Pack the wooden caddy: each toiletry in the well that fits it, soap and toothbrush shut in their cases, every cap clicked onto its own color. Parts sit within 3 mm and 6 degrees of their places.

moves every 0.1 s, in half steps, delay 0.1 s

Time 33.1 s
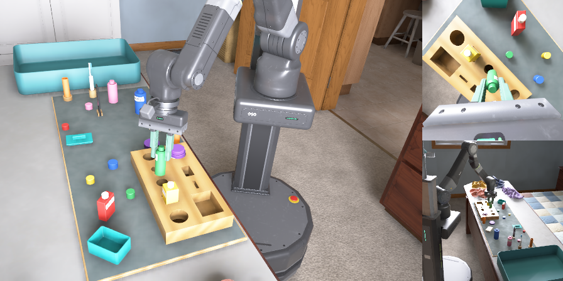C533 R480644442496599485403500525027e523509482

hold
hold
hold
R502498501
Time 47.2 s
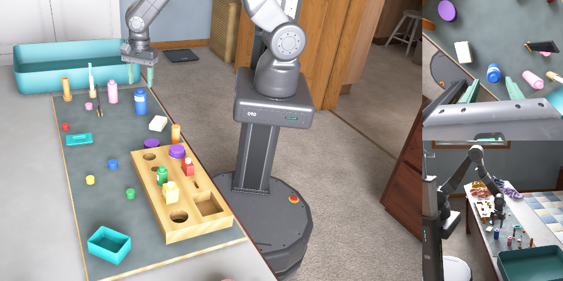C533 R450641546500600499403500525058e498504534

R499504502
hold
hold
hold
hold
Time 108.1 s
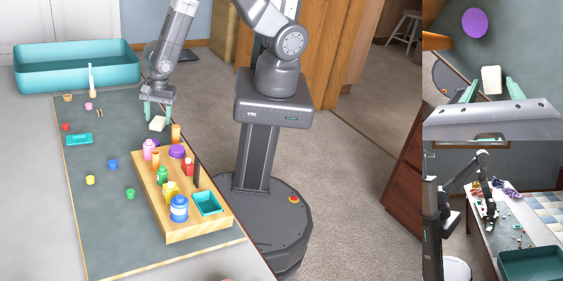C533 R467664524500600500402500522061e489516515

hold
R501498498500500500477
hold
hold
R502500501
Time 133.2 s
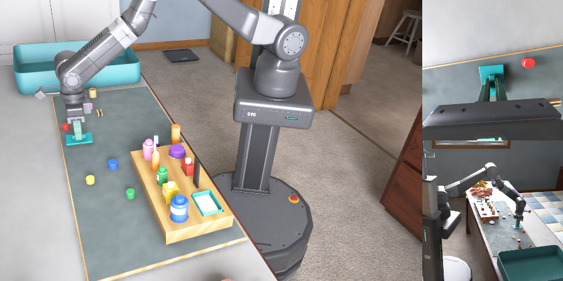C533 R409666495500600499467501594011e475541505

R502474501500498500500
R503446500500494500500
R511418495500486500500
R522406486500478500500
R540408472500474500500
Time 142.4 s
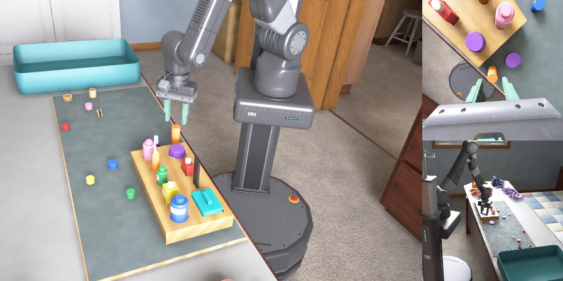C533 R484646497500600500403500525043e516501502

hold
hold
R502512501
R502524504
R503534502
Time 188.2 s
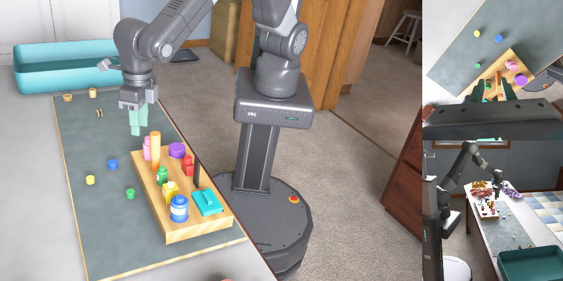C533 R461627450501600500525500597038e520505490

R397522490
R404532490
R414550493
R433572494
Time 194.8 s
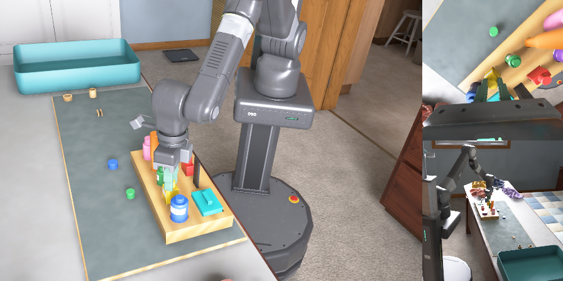C533 R487648424500600500525500597021e527519468

R500522503
hold
R500512503
R502502501
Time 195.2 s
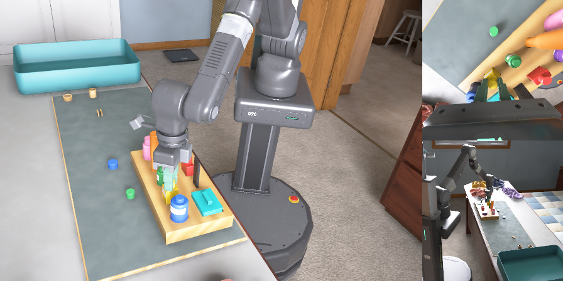C533 R487648424500600500525500597021e527519468

R502500501
hold
hold
R500500503499500502513
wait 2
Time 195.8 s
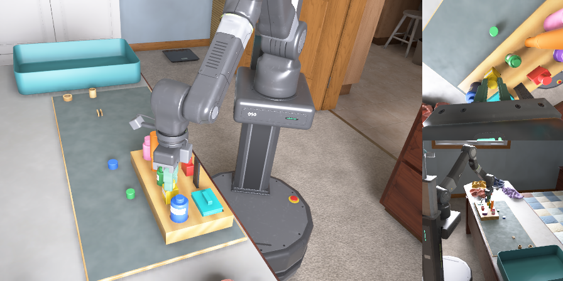C533 R487648424500600500525500597023e527519468

hold
R502488501
R499470502
R477462511500504500500
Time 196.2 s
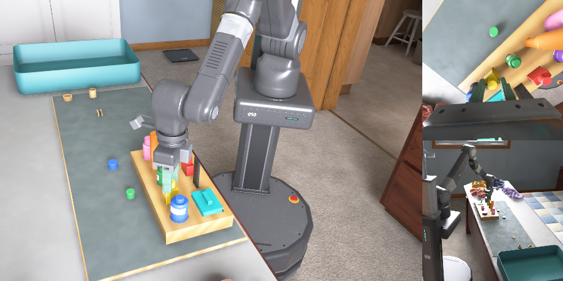C533 R487647424500600500525500597034e528517470

R444470524500510500503
R420490534500516500505
R413508536500518500500
R422520533500516500500
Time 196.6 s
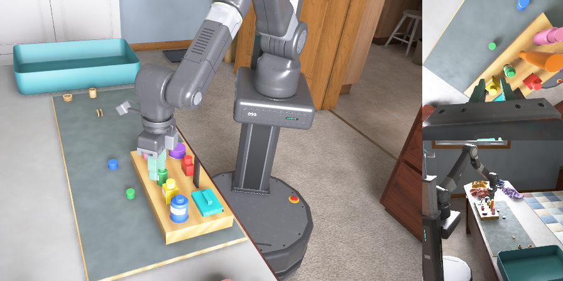C533 R473643430500600500533500594037e519518474

R440522526500512500500
R458518517500508500500
R476512510500506500500
R490510507
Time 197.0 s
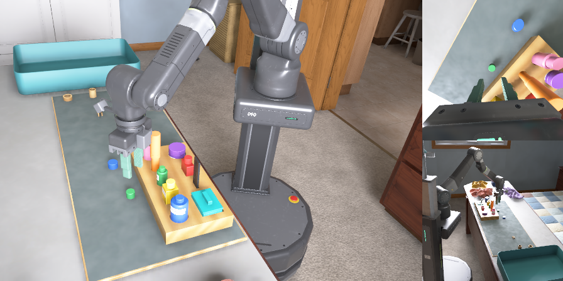C533 R461647434501600500541500591039e512523474

R497506505
R499504502
hold
R502498501
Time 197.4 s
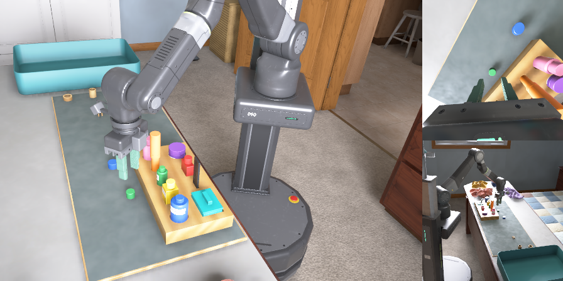C533 R460649435501600500541500591039e511524474

hold
hold
R503512500
R503528500
R503544500
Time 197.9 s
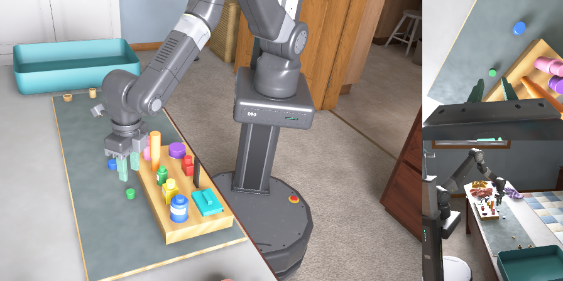C533 R460652435500600500541500591039e510526473

R503552502
R502554501
R502552501
R502540501
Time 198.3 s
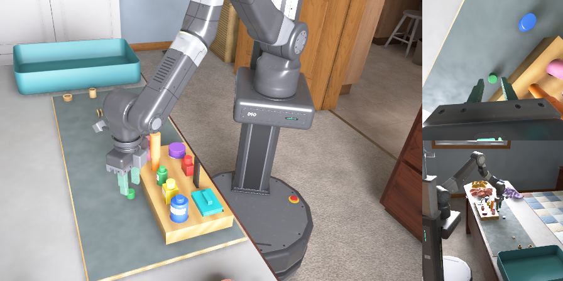C533 R460664434501600500541500591039e507533469

R503524502
R502510501
hold
hold
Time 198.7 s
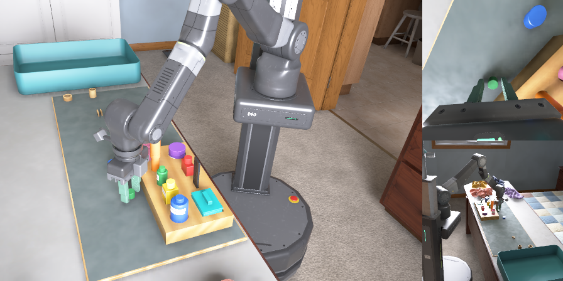C533 R460668434500600500541500591039e506536468

R503498502499500502472
hold
R502498501500500500500
hold
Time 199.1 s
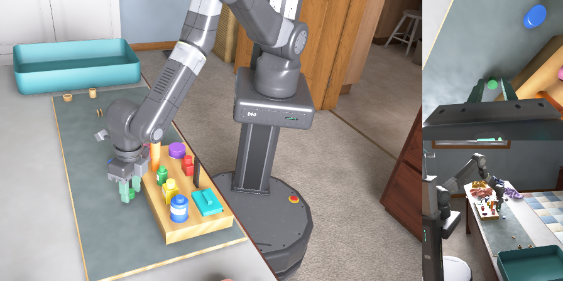C533 R460668434500600500541500591022e507535468

hold
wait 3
R500476503
R500452503
R502426501
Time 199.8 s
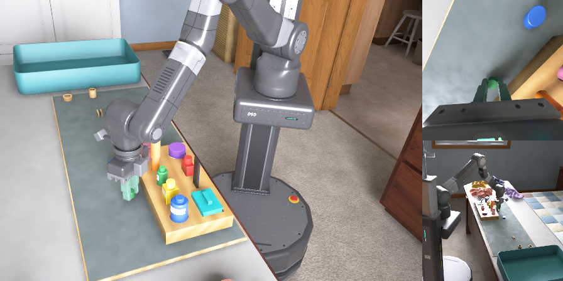C533 R460664435500600500541500591022e508532469

R503410502500500503500
R505402503504500508500
R513404506508500513500
R536424511507500517500
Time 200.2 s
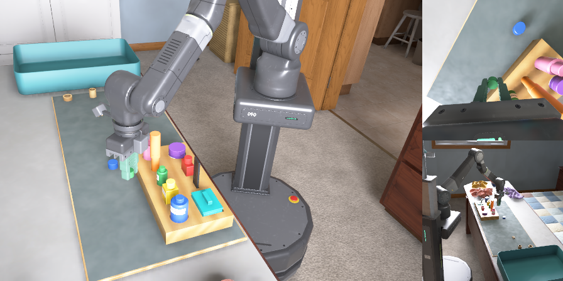C533 R461645435496600502542500591022e515519476

R562452517509500519500
R578490518508500516500
R576520517505500513500
R557530513504500508500
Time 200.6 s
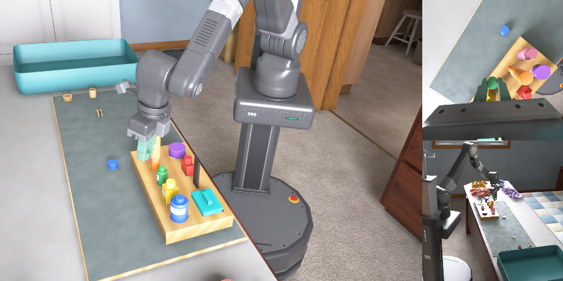C533 R474638438483598507541500591022e528511476

R533526509
R515516506
hold
hold
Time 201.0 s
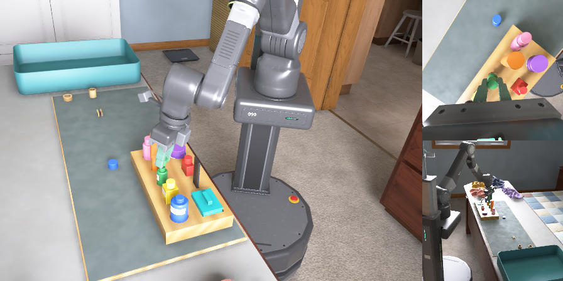C533 R480643440481598509542500591022e529512474

hold
hold
R502498501
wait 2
R503504500
R506510499499500502500
R506510499
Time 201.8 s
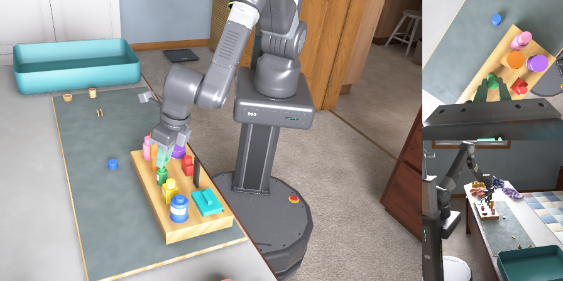C533 R480644439481598509542500591022e529513474

R502508501
R499504502
R496500502498500499500
R498500503495500489500
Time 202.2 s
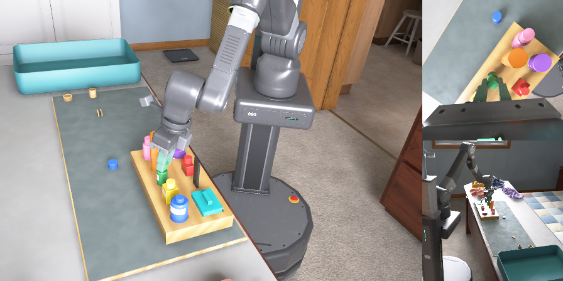C533 R480646439481598508541500591022e529513473

R500502503491500479500
R502504501489500475500
R502504501489500477500
R503510500493500485500
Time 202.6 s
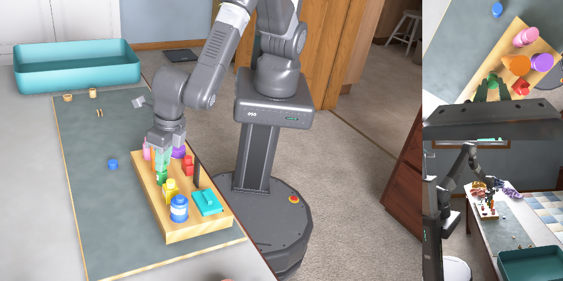C533 R480647440496600502542500591022e523514476

R502516501
R502518501
R502520501
R502522501
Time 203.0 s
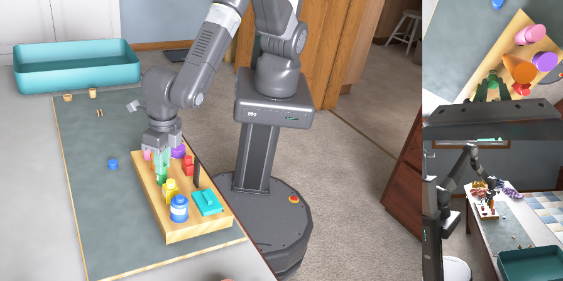C533 R480648439500600500541500591022e522515475

hold
R503512502
R503502502
R502500501
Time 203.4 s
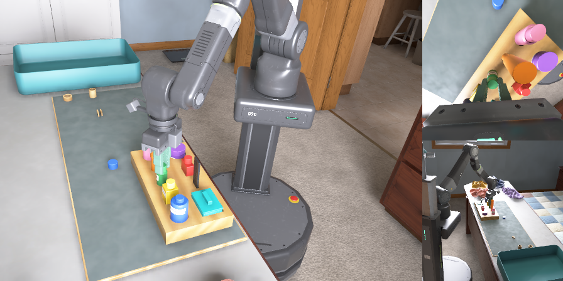C533 R480648439500600500541500591022e522515475

hold
hold
R500500503499500502513
hold
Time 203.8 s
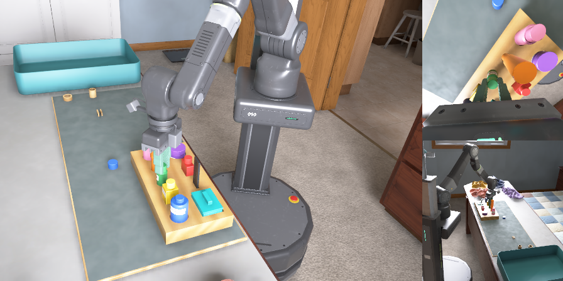C533 R480648439500600500541500591022e522515475

hold
R502500501
hold
hold
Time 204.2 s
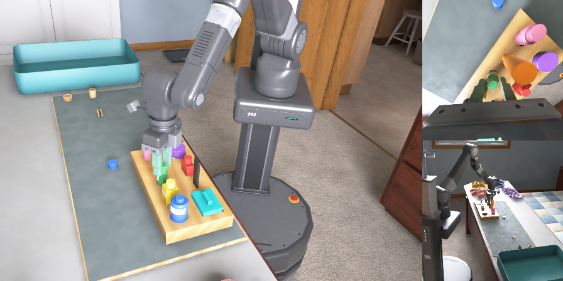C533 R480648439500600500541500591035e522515475

R502486501
R502466501
R500438503
R500410503
R487402511500500500503
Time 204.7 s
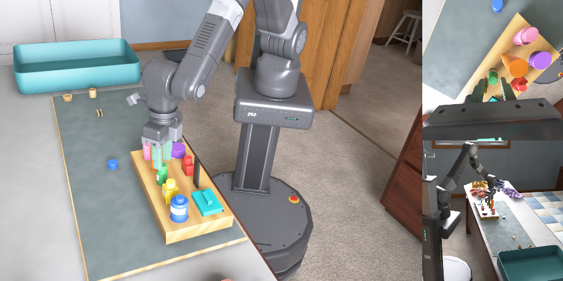C533 R480639440500600500541500591035e526508481

R465410524
R441446542501500498506
R424492552
R417526559500500500503
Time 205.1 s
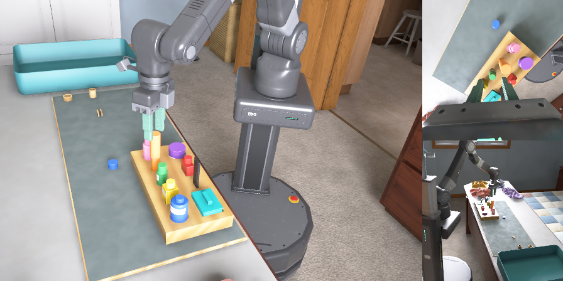C533 R470624446500600500541500591041e523504490

R417538559
R421546556
R424556552
R436572545
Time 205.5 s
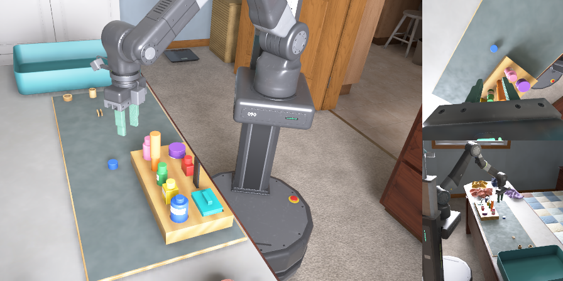C533 R452633458500600500541500591044e509512491

R451586534
R469588522
R487580511
R498562506
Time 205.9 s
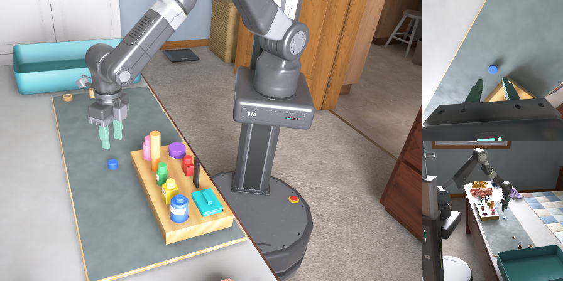C533 R443649464500600500541500591044e499521489

R500540503
R502520501
R502510501
hold
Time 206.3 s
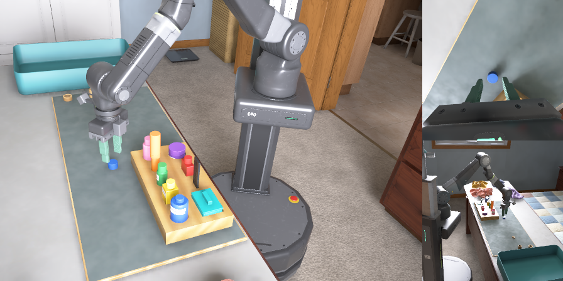C533 R442660465500600500541500591044e495528486

R502500501
hold
hold
R503516500
R503532500
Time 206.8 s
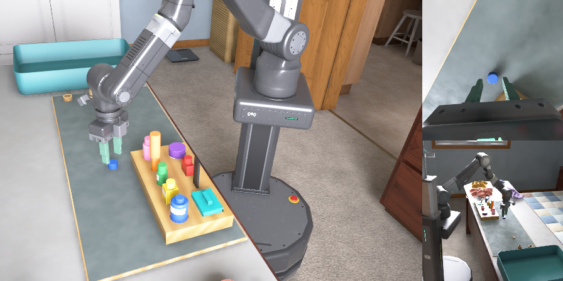C533 R442662464500600500541500591044e494529485

R502534501
R502526501
R502514501
hold
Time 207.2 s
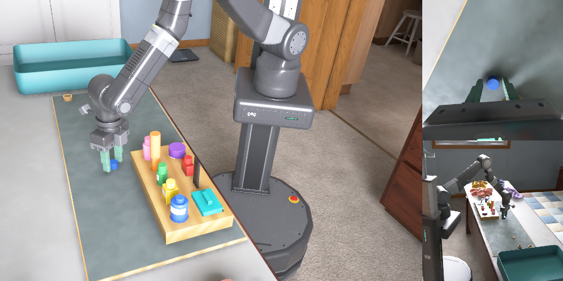C533 R442668464500600500541500591044e492533484

hold
R503498502500500500472
hold
hold
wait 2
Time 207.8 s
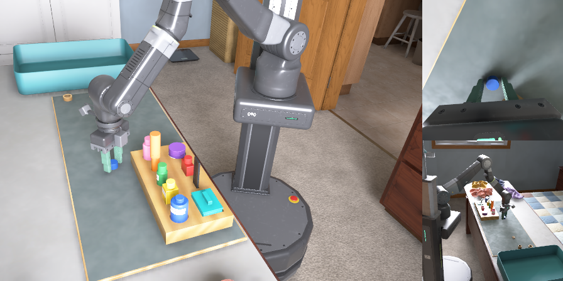C533 R442668464500600500541500591027e492533484

hold
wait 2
R502476501
R502450501
R502422501500498500500
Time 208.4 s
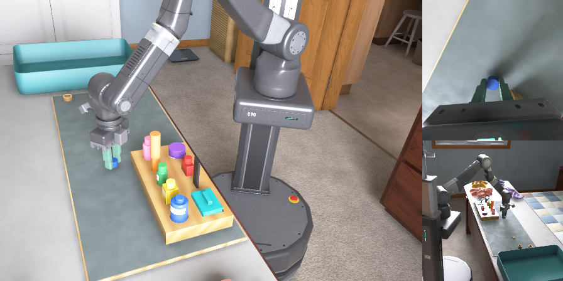C533 R442663464500600500541500591027e494530485

R502408501500496500500
R508400496500496500500
R516402487500496500500
R532416469502494501500
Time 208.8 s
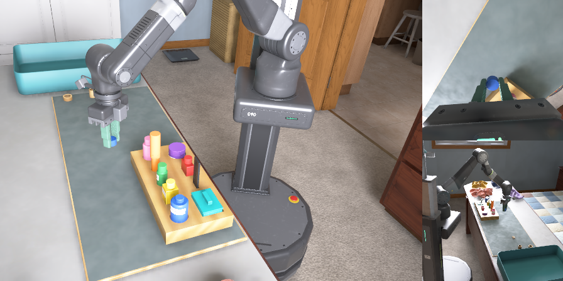C533 R444642463500600499539501592027e503517490

R546434452500494503500
R560458440501494506500
R566478431503496507500
R568492428504496508500
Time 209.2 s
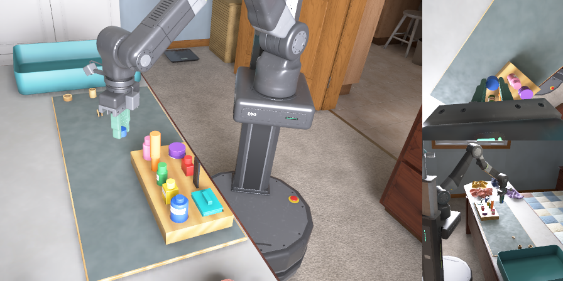C533 R456632450496600501535500594027e514510487

R568494428503494510500
R570494429501494508500
R570494429501494508500
R568496428501494508500
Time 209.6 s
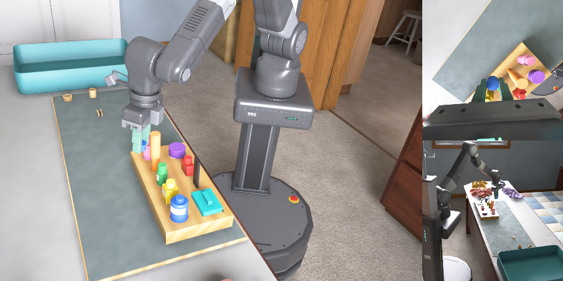C533 R470631434489599503531500595027e525510479

R568496428503494510500
R570498429503496510500
R569502431501496508500
R562518436501496506500
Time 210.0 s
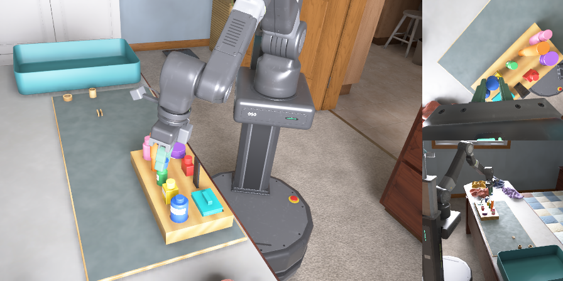C533 R485631418482598505527500596027e536512471

R553536447500496503500
R534542466
R516538487
R506520499
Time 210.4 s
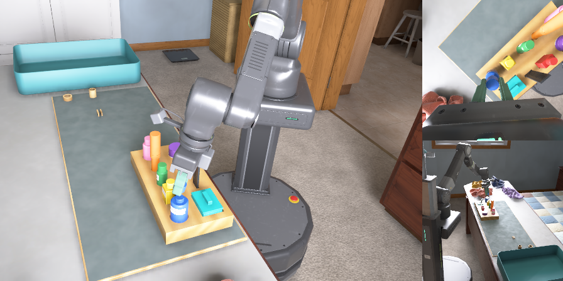C533 R493640410481598505525500597027e539518464

R502504501
hold
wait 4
R503506500
R506512499
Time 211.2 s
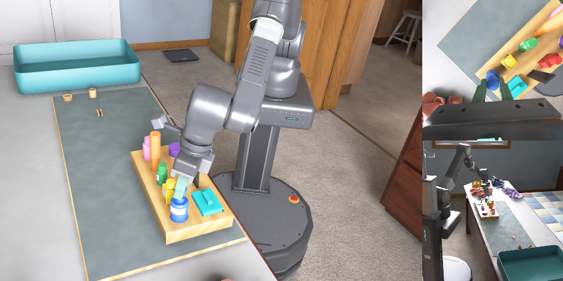C533 R493641410481598505525500597027e539519463

R504512501
R502508501
R498504503
hold
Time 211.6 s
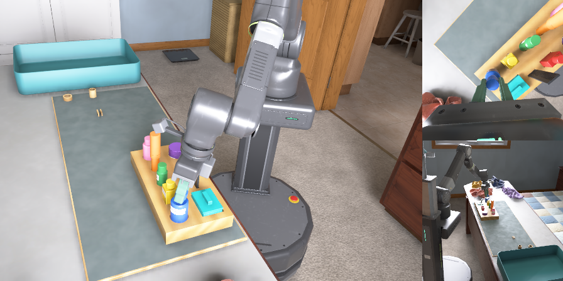C533 R494643410481598505525500597027e539520462

R498500503497500490500
R499502502495500479500
R499504502494500474500
R503504502493498475500
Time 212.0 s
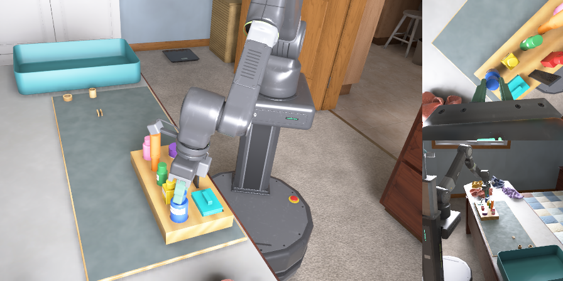C533 R493644410491600503525500597027e535521463

R503508500496500485500
R502516501499500494500
R502518501
R502522504
